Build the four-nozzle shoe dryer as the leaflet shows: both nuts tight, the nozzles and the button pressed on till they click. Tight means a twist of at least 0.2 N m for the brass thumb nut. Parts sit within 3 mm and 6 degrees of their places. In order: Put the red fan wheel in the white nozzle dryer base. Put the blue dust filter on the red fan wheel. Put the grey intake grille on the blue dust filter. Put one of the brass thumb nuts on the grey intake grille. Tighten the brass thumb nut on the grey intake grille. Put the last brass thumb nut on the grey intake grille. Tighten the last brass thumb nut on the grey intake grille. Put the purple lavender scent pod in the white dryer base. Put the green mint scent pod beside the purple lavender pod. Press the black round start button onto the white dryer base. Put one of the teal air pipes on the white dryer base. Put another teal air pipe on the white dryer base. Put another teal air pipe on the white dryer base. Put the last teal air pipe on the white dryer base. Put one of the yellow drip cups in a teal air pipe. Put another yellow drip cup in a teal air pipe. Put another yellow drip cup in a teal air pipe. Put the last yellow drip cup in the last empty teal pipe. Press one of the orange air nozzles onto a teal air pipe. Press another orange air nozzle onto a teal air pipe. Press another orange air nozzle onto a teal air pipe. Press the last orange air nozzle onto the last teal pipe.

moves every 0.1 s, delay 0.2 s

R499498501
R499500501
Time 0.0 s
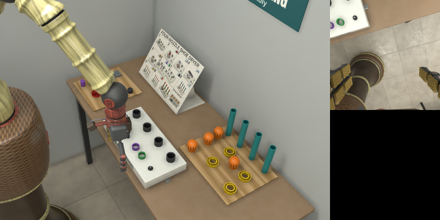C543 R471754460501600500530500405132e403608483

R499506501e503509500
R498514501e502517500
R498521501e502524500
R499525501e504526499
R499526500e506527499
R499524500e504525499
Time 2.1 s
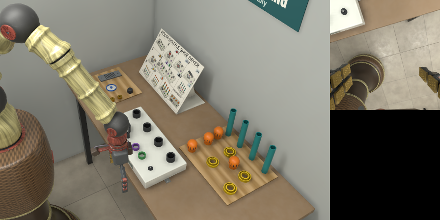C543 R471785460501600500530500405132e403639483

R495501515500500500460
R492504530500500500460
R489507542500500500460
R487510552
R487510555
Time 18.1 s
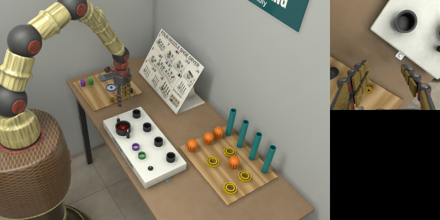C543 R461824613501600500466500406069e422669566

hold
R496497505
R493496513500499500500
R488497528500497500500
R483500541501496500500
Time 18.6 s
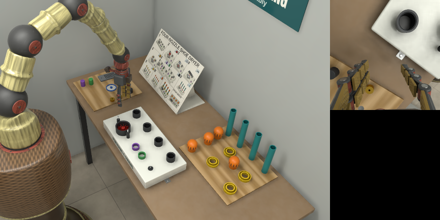C543 R460824614500600500466500406069e422669566

R478503550501495500500
R476505553500494500500
R476506554500493500500
R477508554501493500500
R478511550501494500500
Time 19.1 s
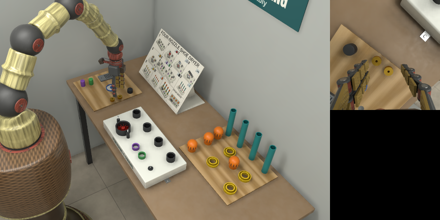C543 R449826640500600499475499403069e414677580

R480511545501495500500
R485511532
R491509519502498500500
R497504506
R499499501
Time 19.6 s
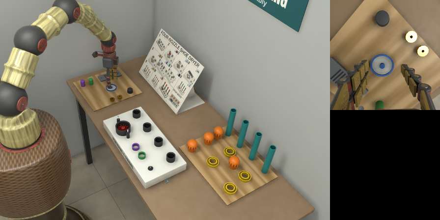C543 R440832659500600499482499402069e409687590

hold
hold
hold
R500505499
R500512499
R499516498
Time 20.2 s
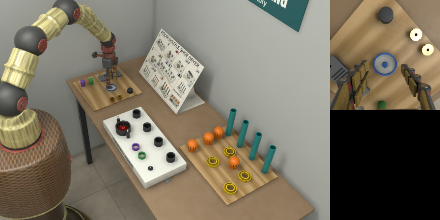C543 R439833660500600500483500402069e408689591

R499514499500500500488
R499508499
R499503499
hold
hold
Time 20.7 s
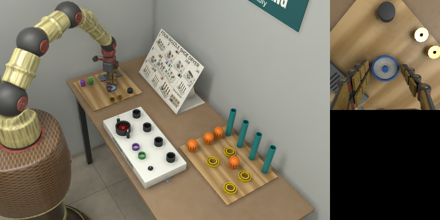C543 R439840660500600500483500402069e409694593

hold
hold
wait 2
R500493498
R500488495
R503482484500501500500
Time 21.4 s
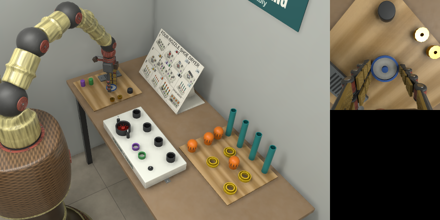C543 R439840660500600500483500402059e409694592

R505479471500502500500
R509475459500503500500
R511473451500503500500
R511473447499503500500
R511474446499503500500
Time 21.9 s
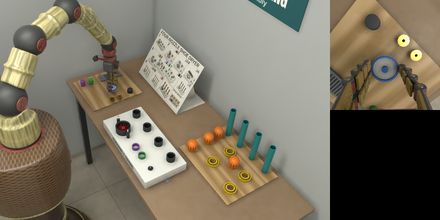C543 R442832650500600500481501402059e410684586

R511475446499504501500
R511476446499504501500
R512477445499504500500
R512478445499504500500
R512479444499504500500
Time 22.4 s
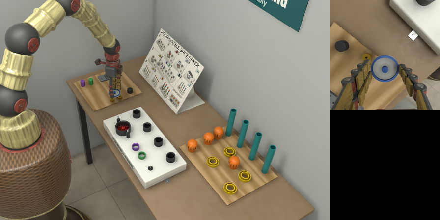C543 R449820624500600501474501403059e414667570

R512480444499504500500
R512482443499503500500
R512485443499503500500
R512488443499503500500
R512493443499504500500
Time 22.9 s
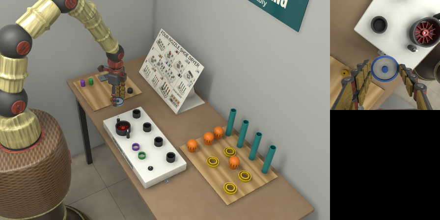C543 R457810594500600501468501405059e417652549

R511503448499503500500
R510513456499503500500
R506518472
R503516487
R500509496
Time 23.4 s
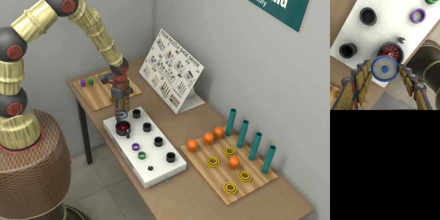C543 R463810570500600501463501407059e421650539

hold
hold
hold
hold
R500500500
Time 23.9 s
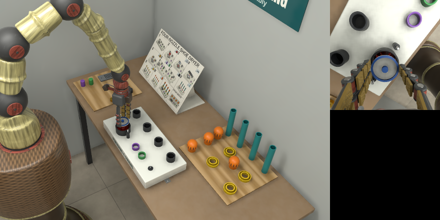C543 R464815567500600500462500407059e424653539

R500503500
R499504500
R499504499
R499503499
R499504498
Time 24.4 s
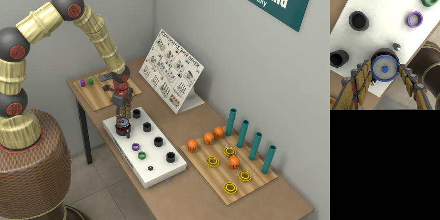C543 R464816568500600500462500407059e424655540

R500504499
R500504499
R499504499
R499504499
R499504499
